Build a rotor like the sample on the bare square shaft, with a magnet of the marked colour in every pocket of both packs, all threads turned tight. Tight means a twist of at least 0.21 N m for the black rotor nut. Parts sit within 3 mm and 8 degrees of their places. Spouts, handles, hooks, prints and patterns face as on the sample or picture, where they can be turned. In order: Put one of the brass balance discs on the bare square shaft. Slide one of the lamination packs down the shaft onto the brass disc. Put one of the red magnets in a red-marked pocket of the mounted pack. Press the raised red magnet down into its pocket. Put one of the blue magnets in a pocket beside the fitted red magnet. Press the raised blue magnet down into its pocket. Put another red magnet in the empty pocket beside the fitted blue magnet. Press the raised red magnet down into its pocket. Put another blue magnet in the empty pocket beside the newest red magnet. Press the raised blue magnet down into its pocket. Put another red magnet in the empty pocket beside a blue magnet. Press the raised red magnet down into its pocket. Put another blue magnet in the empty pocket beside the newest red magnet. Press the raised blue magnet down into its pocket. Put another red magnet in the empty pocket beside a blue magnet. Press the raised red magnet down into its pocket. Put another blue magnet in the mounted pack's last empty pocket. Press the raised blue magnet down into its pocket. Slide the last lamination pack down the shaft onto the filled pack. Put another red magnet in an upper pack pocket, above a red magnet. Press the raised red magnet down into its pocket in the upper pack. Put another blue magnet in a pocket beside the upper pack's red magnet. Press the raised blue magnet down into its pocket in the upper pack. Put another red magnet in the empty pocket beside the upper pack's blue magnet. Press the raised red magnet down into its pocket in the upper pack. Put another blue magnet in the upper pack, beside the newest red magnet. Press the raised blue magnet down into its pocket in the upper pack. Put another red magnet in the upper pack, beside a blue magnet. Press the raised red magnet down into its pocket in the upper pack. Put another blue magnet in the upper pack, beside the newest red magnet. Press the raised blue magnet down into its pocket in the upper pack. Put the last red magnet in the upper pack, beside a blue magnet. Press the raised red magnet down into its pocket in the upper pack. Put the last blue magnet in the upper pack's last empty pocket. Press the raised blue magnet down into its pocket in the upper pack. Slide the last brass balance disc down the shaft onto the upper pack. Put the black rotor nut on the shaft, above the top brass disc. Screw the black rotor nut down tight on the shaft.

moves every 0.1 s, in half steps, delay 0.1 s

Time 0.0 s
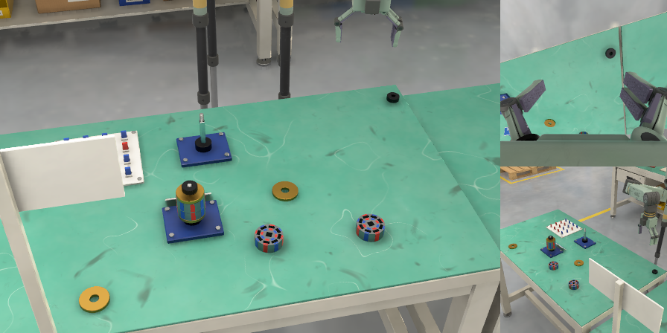C541 R569723616500600500600500493120e486681646

hold
B503500502
B513500507
B526499515
B539499522
B549499528
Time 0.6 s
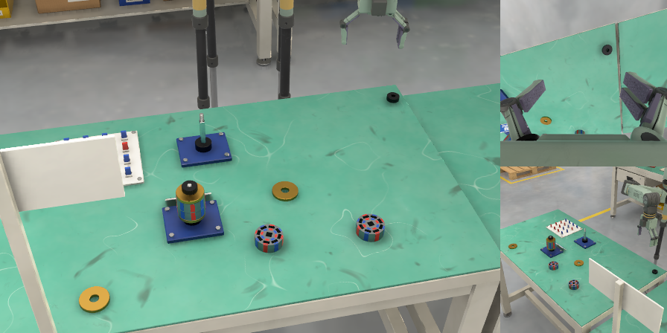C541 R575723609500600500600500497120e490681636

B557499534
B563499537
B567499539
B567499539
B564500537
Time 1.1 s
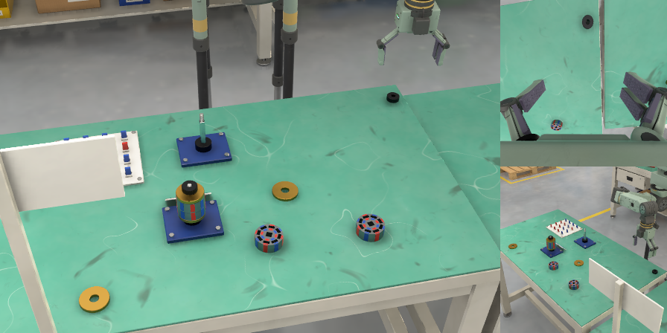C541 R596724589500600500599500510120e509681604

B560500535
B551499530
B542499525
B532499519
B519500511
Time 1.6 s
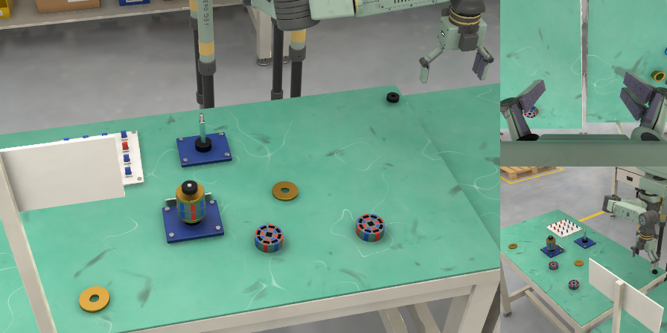C541 R614723575500600500598500521120e526681581

hold
hold
hold
hold
hold
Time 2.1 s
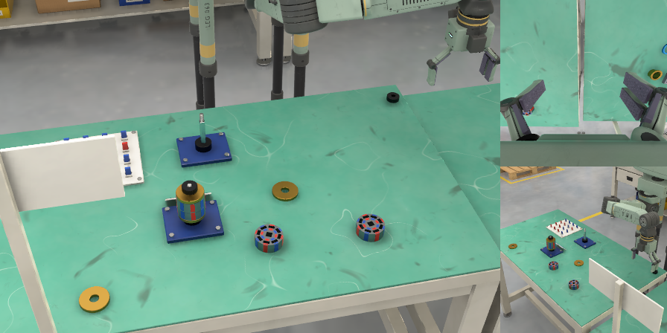C541 R615723574500600500598500521120e527681580

hold
R476504491500500500460
R452512480500500500460
R426518467500500500460
R412524463500500500463
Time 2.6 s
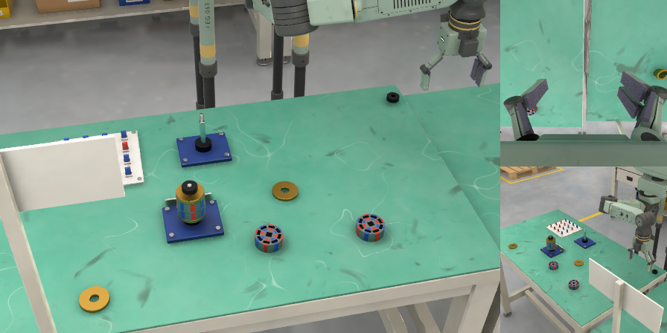C541 R607725570500600500598500521106e518682578

R406526461
R407526460
R405526458
R404528460
R404528460
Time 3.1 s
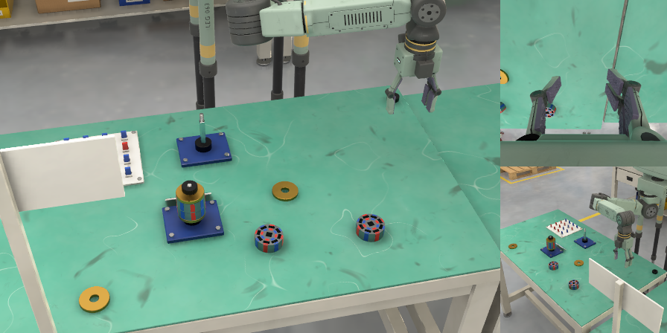C541 R582732560501600500598499521077e495687577

R404526460
R406526461
R406526461
R404528460
R407526460
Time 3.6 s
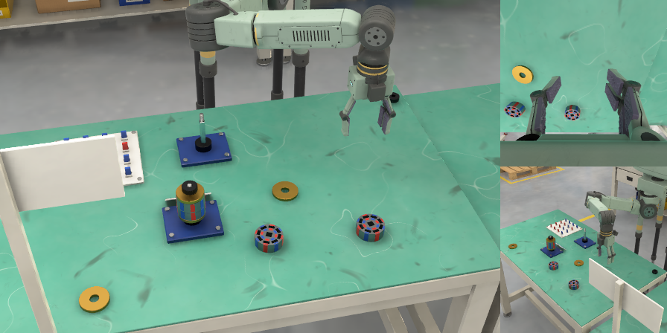C541 R557739550501600500598499521077e474693582

R407528460
R406528461
R406528461
R404530460
R407534460
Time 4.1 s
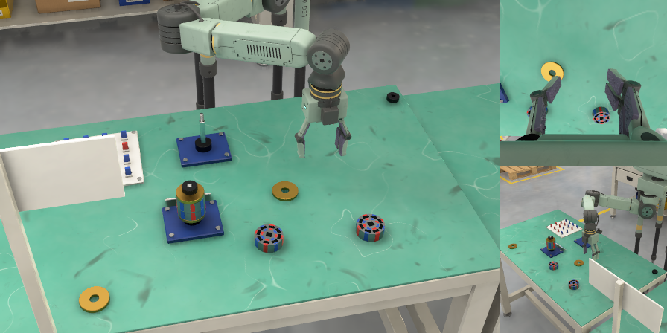C541 R533747540501600500598499521077e458699590

R413540465
R437540473
R460536483
R483520492
R492508497
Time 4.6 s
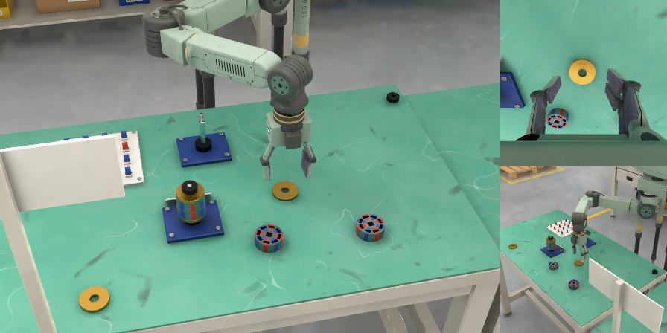C541 R518755534500600500598500521077e451704594

hold
hold
hold
R503514500
R503528500
R501536498
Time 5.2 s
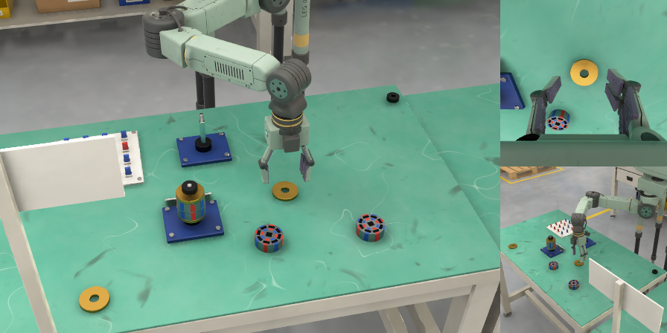C541 R518758534500600500598500521077e451705594

R501536498
R500532500
R500528500
R500518500
hold
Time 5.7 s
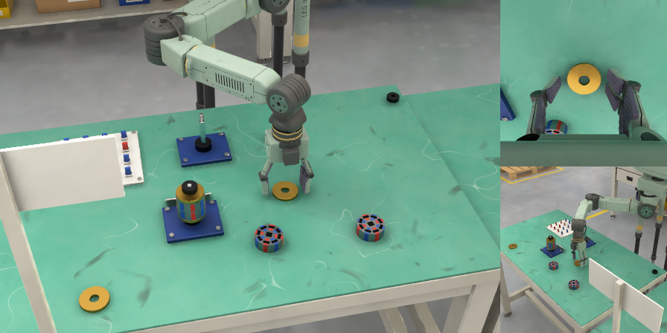C541 R518766534500600500598500521077e451709594

hold
hold
hold
R500500500500500500471
hold
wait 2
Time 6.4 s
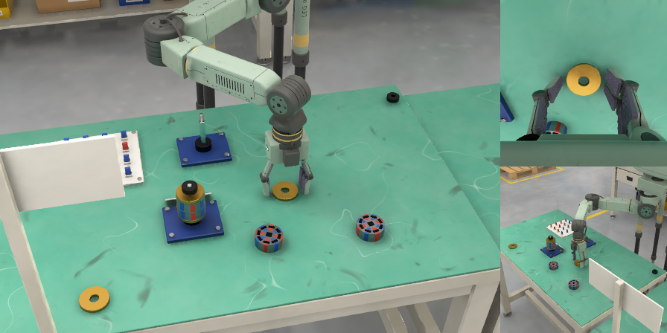C541 R518766534500600500598500521066e451709594

hold
hold
hold
hold
hold
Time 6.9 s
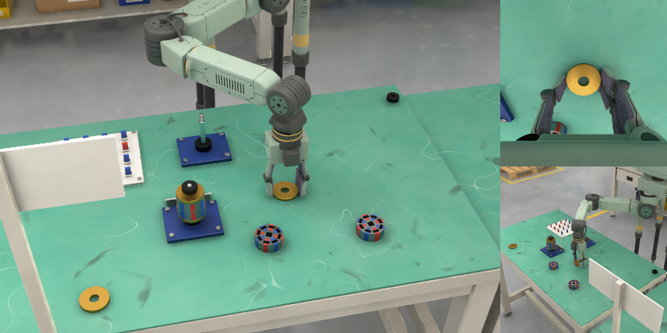C541 R518766534500600500598500521057e451709594

hold
R500494500
R500486500
R496464502
R493438505
R480418515
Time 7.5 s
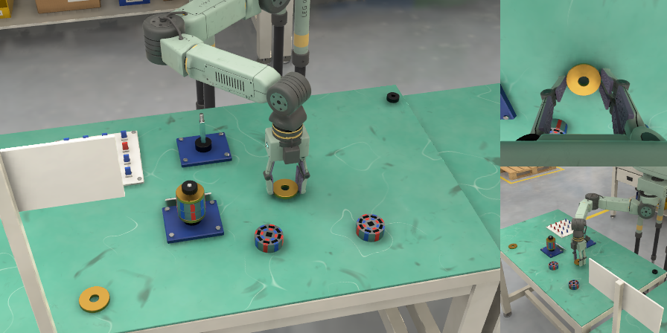C541 R518761534500600500598500521057e451705595

R466410527
R446414539
R432428551
R424446557e444456573
R419460561e444456583
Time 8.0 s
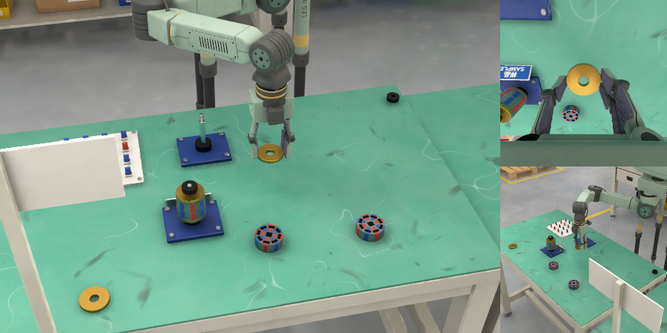C541 R506741543500600499598500521057e440695607

R415468565
R414472567
R412476566
R412478566e459484600
R420490562e470472599
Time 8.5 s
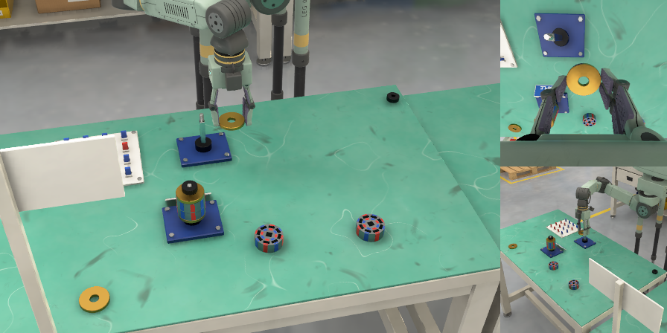C541 R485733560500600499598500521057e427691631

R429504554e476488585
R454516535e483508553
R478520515
R495514503502500501500
R500506500
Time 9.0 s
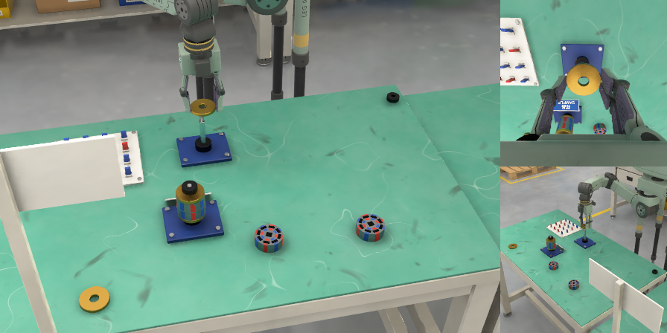C541 R472735570500600500598500521057e423690644

hold
hold
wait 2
R497504500
R496512499
R496528499
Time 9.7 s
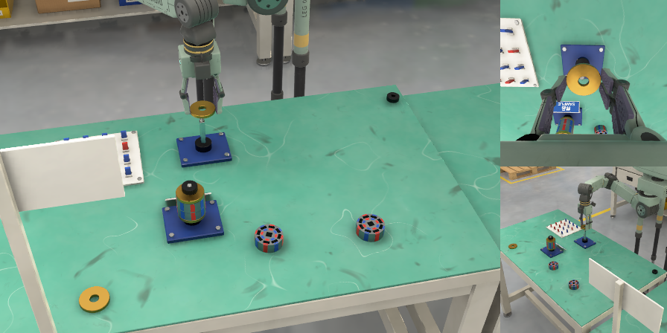C541 R472736570500600500598500521057e423691644

R498538499
R500534500
R500526500
R500534500
R500550500
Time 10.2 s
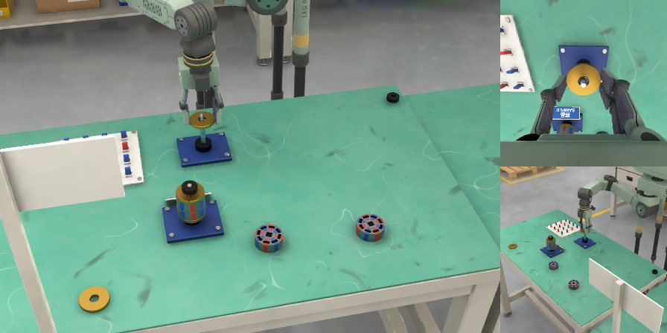C541 R471744569500600500598500521057e422696644

R500562500
R500560500
R500542500
R500524500
hold
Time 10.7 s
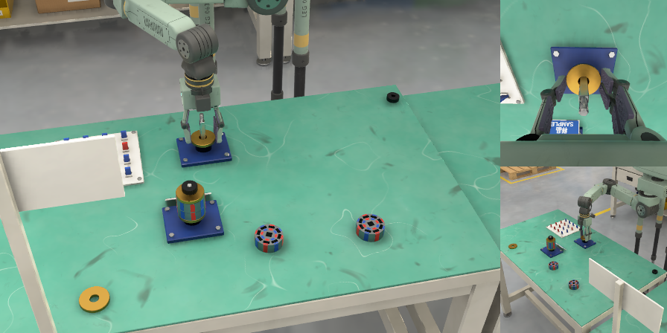C541 R471757569500600500598500521057e421702644

R500502500
hold
hold
R500502500500500500520
hold
hold
